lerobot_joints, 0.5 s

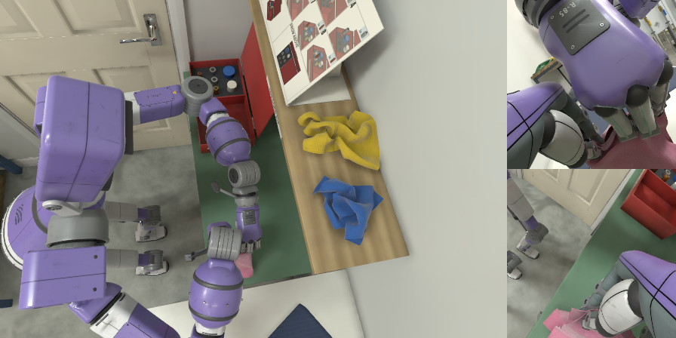R joints 94 48 -55 127 91 -102 -17, 371 -154 197, 1 -44 -90, -2 90 -44, 0, tips 13 41 124, 22 49 125, 2 50 127, -12 45 121. L joints 102 24 -81 99 102 -35 -28, 451 -153 197, 0 -44 -90, -1 90 -44, 0, tips 14 -43 124, 22 -53 125, 6 -52 127, -13 -47 122. Torso joints 419. Base. Camera 364 -247 1113, 15 34 -93, 98 -15 11
{"right_j1.pos": 93.9, "right_j2.pos": 48.0, "right_j3.pos": -54.9, "right_j4.pos": 126.6, "right_j5.pos": 91.2, "right_j6.pos": -102.4, "right_j7.pos": -16.6, "right_grip.pos": 0, "right_thumb_x.pos": 13.0, "right_thumb_y.pos": 41.0, "right_thumb_z.pos": 124.4, "right_index_x.pos": 21.9, "right_index_y.pos": 48.7, "right_index_z.pos": 125.2, "right_middle_x.pos": 2.0, "right_middle_y.pos": 49.5, "right_middle_z.pos": 126.8, "right_ring_x.pos": -12.3, "right_ring_y.pos": 45.4, "right_ring_z.pos": 120.8, "left_j1.pos": 102.3, "left_j2.pos": 24.2, "left_j3.pos": -81.2, "left_j4.pos": 99.4, "left_j5.pos": 101.9, "left_j6.pos": -35.1, "left_j7.pos": -27.9, "left_grip.pos": 0, "left_thumb_x.pos": 13.7, "left_thumb_y.pos": -42.6, "left_thumb_z.pos": 123.8, "left_index_x.pos": 21.9, "left_index_y.pos": -52.5, "left_index_z.pos": 125.1, "left_middle_x.pos": 6.1, "left_middle_y.pos": -52.4, "left_middle_z.pos": 127.1, "left_ring_x.pos": -12.8, "left_ring_y.pos": -46.9, "left_ring_z.pos": 122.0, "t1.pos": 418.6, "forward.pos": 0.0, "left.pos": 0.0, "turn_left.pos": 0.0}

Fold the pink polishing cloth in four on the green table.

{"right_j1.pos": 93.1, "right_j2.pos": 43.3, "right_j3.pos": -57.9, "right_j4.pos": 126.0, "right_j5.pos": 86.9, "right_j6.pos": -101.6, "right_j7.pos": -13.7, "right_grip.pos": 0, "right_thumb_x.pos": 21.0, "right_thumb_y.pos": 81.4, "right_thumb_z.pos": 101.0, "right_index_x.pos": 17.5, "right_index_y.pos": 24.8, "right_index_z.pos": 112.2, "right_middle_x.pos": 5.8, "right_middle_y.pos": 34.6, "right_middle_z.pos": 118.5, "right_ring_x.pos": -11.3, "right_ring_y.pos": 41.6, "right_ring_z.pos": 118.7, "left_j1.pos": 99.8, "left_j2.pos": 28.8, "left_j3.pos": -81.3, "left_j4.pos": 101.4, "left_j5.pos": 104.2, "left_j6.pos": -34.3, "left_j7.pos": -32.6, "left_grip.pos": 0, "left_thumb_x.pos": 20.9, "left_thumb_y.pos": -80.1, "left_thumb_z.pos": 101.8, "left_index_x.pos": 19.0, "left_index_y.pos": -30.5, "left_index_z.pos": 113.9, "left_middle_x.pos": 4.9, "left_middle_y.pos": -37.7, "left_middle_z.pos": 118.5, "left_ring_x.pos": -12.7, "left_ring_y.pos": -46.7, "left_ring_z.pos": 122.0, "t1.pos": 418.4, "forward.pos": 0.0, "left.pos": 0.0, "turn_left.pos": 0.0}
